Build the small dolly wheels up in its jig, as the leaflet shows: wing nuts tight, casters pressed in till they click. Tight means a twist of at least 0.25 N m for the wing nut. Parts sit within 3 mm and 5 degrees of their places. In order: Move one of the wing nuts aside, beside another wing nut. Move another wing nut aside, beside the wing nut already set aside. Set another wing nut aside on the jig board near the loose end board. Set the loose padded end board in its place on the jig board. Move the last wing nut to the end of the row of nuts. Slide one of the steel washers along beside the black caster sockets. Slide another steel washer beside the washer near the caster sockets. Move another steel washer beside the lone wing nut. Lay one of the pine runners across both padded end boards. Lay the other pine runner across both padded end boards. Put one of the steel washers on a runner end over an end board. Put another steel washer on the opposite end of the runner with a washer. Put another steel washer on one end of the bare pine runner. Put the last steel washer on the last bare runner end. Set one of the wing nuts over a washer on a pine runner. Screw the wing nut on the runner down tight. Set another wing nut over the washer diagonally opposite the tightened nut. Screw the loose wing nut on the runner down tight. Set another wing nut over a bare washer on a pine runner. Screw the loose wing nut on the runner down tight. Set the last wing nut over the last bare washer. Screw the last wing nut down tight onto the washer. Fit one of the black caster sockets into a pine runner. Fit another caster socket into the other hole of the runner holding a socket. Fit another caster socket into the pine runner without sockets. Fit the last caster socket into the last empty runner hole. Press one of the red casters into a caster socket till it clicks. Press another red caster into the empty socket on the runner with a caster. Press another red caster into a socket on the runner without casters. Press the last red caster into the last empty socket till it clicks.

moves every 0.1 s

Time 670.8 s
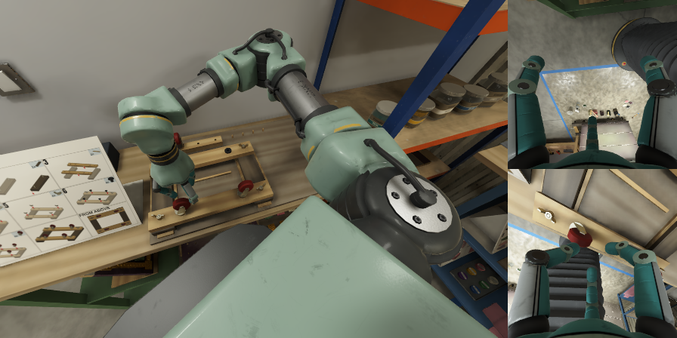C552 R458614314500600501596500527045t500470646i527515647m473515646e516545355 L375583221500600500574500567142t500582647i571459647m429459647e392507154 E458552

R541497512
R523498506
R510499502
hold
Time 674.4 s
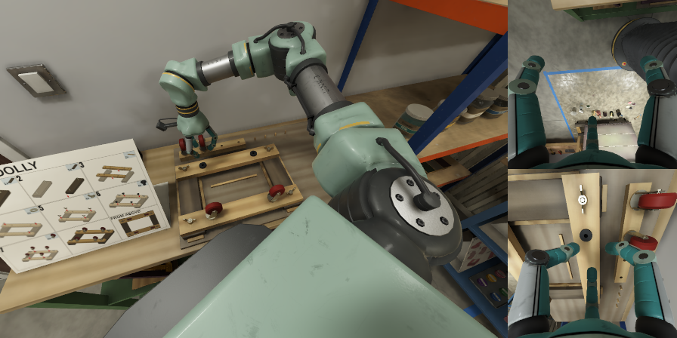C552 R456621363500600499519501598045t500470646i527515647m473515646e524543356 L375583220500600500574500567142t500582647i571459647m429459647e392508153 E458552

R485508558501458501500
R489506546501467501500
R493504534501476500500
R497502519501486500500
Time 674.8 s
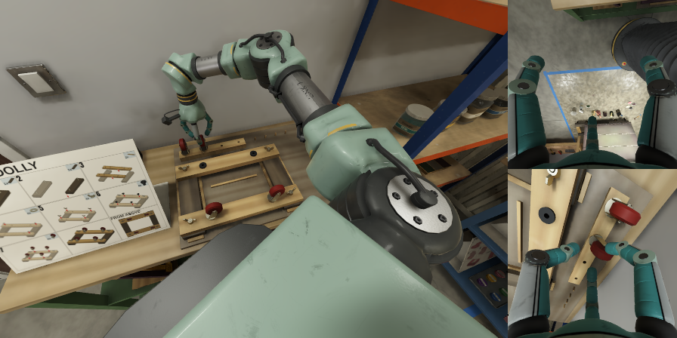C552 R452623380500600499479501598045t500470646i527515647m473515646e514547354 L375583220500600500574500567142t500582647i571459647m429459647e392507153 E458552

hold
hold
R501498499
hold
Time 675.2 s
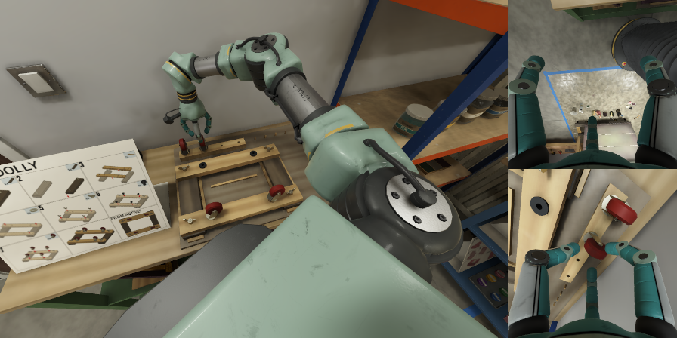C552 R451624383500600500471500596045t500470646i527515647m473515646e513547354 L375583220500600500574500567142t500582647i571459647m429459647e392508153 E458552

hold
hold
R502510499
R502520499500499500500
R503526499
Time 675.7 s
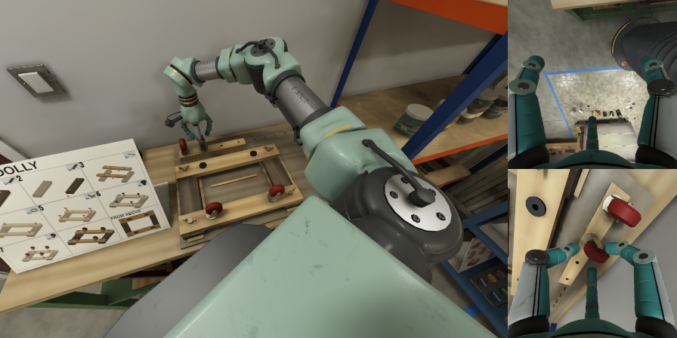C552 R451627383500600500471500596045t500470646i527515647m473515646e513549354 L375583220500600500574500567142t500582647i571459647m429459647e392508153 E458552

R502521500
R502512499
hold
hold
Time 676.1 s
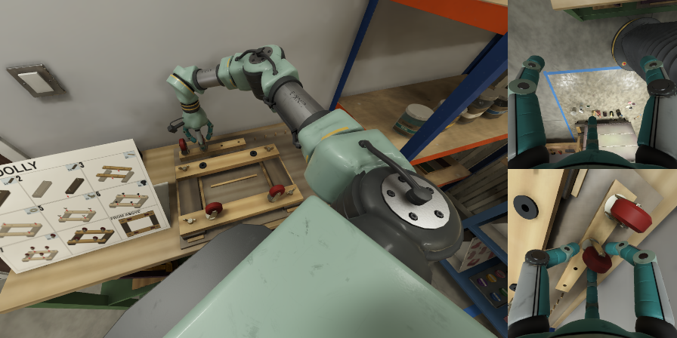C552 R451633383500600500470500595045t500470646i527515647m473515646e512553353 L375583220500600500574500567142t500582647i571459647m429459647e392508153 E458552

Rt500504500i496498500m503499500
Ri495497500m504499500
R501499500t500504500
Rt500504501i495497500m503498501
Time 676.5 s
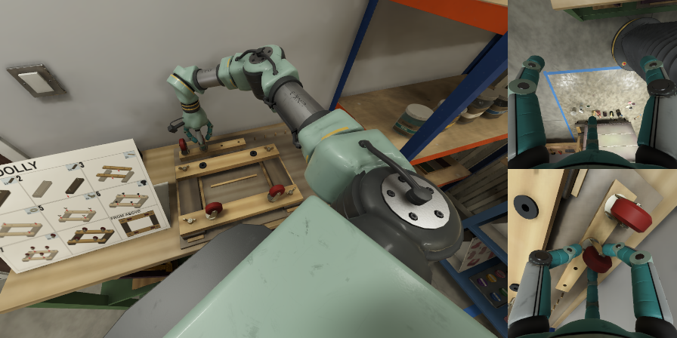C552 R451633383500600500470500595037t500474646i522513647m476514646e512553354 L375583220500600500574500567142t500582647i571459647m429459647e392508153 E458552

Rt500504501i495497500m503498501
Rt500505500i495497500m504498500
Rt500506500i495497500m505497500
Rt500506500i499500500m502499500
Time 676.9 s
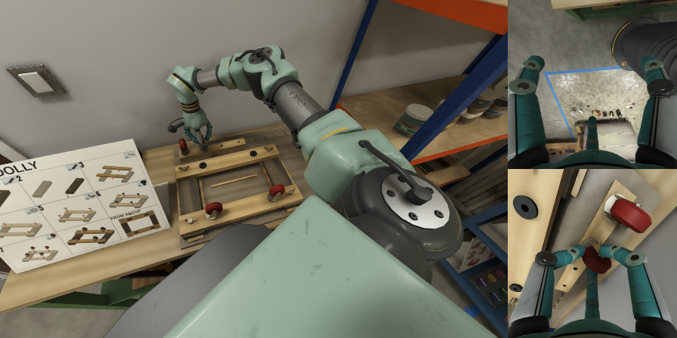C552 R451633383500600500470500595028t500479647i518510647m479512647e512553353 L375583220500600500574500567142t500582647i571459647m429459647e392508153 E458552

Rt500505498i494497497m507496497
Rt500508495i487493493m513493493
R502498500t500511493i481490489m518490490
R502492499i482491490m517491491
